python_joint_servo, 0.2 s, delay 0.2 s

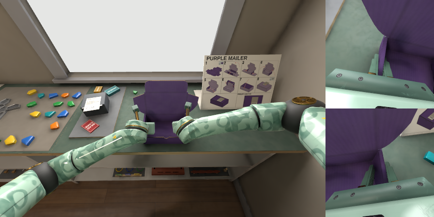R joints 86 25 -111 107 56 -99 125, 536 -112 842, 68 -15 -72, 0 -98 20, 31. L joints 44 24 -63 108 36 -100 96, 530 90 828, 67 0 -75, 0 -100 1, 9. Torso joints 301. Base. Head 0 46. Camera 161 2 1337, 69 0 -72, 0 -100 0
right.servo_j([1.498, 0.432, -1.937, 1.871, 0.986, -1.721, 2.186])
right.gripper.move(0.031)
left.servo_j([0.771, 0.415, -1.092, 1.878, 0.627, -1.750, 1.668])
left.gripper.move(0.009)
torso.move(0.301)
base.move(0.000, 0.000, 0.000)
head.move(-0.001, 0.804)

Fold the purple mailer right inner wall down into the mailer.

right.servo_j([1.468, 0.536, -1.911, 1.908, 0.858, -1.529, 2.169])
right.gripper.move(0.015)
left.servo_j([0.771, 0.416, -1.093, 1.878, 0.624, -1.742, 1.668])
left.gripper.move(0.007)
